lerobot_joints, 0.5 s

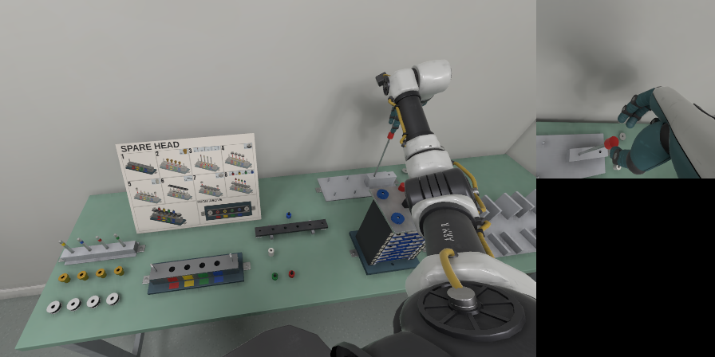R joints 43 53 58 24 -76 22, 472 -720 273, 0 0 -100, 64 -77 0, 34, tips 15 22 124, 24 71 125, 7 71 125, -10 40 66, -21 39 59. Torso joints 413. Base. Head -28 45. Camera 67 -45 713, 62 -33 -71, -47 -88 0
{"j1.pos": 43.5, "j2.pos": 52.8, "j3.pos": 58.0, "j4.pos": 24.0, "j5.pos": -75.8, "j6.pos": 22.5, "grip.pos": 36, "thumb_x.pos": 14.9, "thumb_y.pos": 21.9, "thumb_z.pos": 124.4, "index_x.pos": 23.8, "index_y.pos": 71.3, "index_z.pos": 125.2, "middle_x.pos": 6.5, "middle_y.pos": 71.2, "middle_z.pos": 125.0, "ring_x.pos": -9.6, "ring_y.pos": 39.6, "ring_z.pos": 65.7, "little_x.pos": -21.3, "little_y.pos": 38.8, "little_z.pos": 59.3, "t1.pos": 412.6, "forward.pos": 0.0, "left.pos": 0.0, "turn_left.pos": 0.0, "pan.pos": -27.9, "tilt.pos": 45.1}

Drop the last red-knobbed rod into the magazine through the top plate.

{"j1.pos": 38.8, "j2.pos": 53.6, "j3.pos": 60.0, "j4.pos": 25.9, "j5.pos": -73.8, "j6.pos": 24.9, "grip.pos": 36, "thumb_x.pos": 14.7, "thumb_y.pos": 21.6, "thumb_z.pos": 124.4, "index_x.pos": 23.8, "index_y.pos": 71.5, "index_z.pos": 125.6, "middle_x.pos": 6.6, "middle_y.pos": 71.7, "middle_z.pos": 125.1, "ring_x.pos": -9.6, "ring_y.pos": 39.8, "ring_z.pos": 65.4, "little_x.pos": -21.2, "little_y.pos": 38.9, "little_z.pos": 59.0, "t1.pos": 412.6, "forward.pos": -0.1, "left.pos": 0.1, "turn_left.pos": 0.0, "pan.pos": -27.9, "tilt.pos": 45.1}
